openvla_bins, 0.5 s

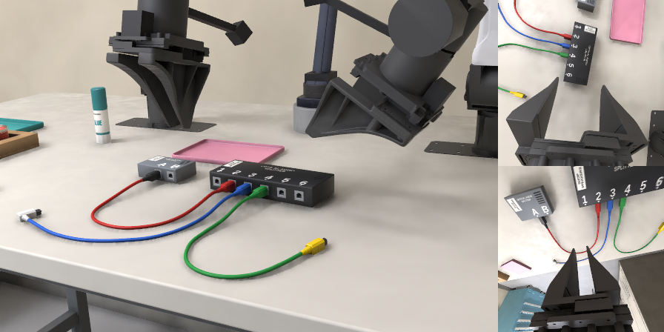R -84 -58 724, -9 99 11, 84 13 -53, 20. L 93 -55 697, -42 72 55, 53 -30 79, 75. Camera 256, -4 -96 -29

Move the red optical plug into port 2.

done
